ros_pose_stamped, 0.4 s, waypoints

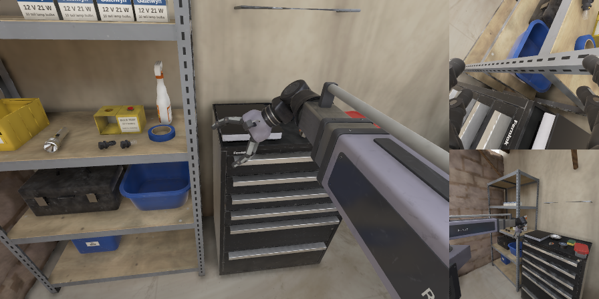R 595 -383 92, 67 30 -68, 74 -16 66, 118, tips 18 -67 147, 18 67 147, -18 67 147, -18 -67 147. Camera 267 67 436, 51 -67 -55, -79 -62 2
pose: {position: {x: 0.5954, y: -0.3829, z: 0.0917}, orientation: {x: 0.661, y: 0.635, z: 0.376, w: 0.137}}
gripper: {position: 0.1178}
thumb: {thumb_x: 0.0184, thumb_y: -0.0671, thumb_z: 0.1467}
index: {index_x: 0.0184, index_y: 0.0667, index_z: 0.1468}
middle: {middle_x: -0.0184, middle_y: 0.0667, middle_z: 0.1468}
ring: {ring_x: -0.0184, ring_y: -0.0668, ring_z: 0.1469}

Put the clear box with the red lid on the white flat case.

pose: {position: {x: 0.5252, y: -0.4984, z: 0.0989}, orientation: {x: 0.782, y: 0.461, z: 0.402, w: 0.121}}
gripper: {position: 0.1174}
thumb: {thumb_x: 0.0184, thumb_y: -0.0666, thumb_z: 0.1463}
index: {index_x: 0.0184, index_y: 0.0670, index_z: 0.1467}
middle: {middle_x: -0.0184, middle_y: 0.0670, middle_z: 0.1467}
ring: {ring_x: -0.0184, ring_y: -0.0672, ring_z: 0.1468}
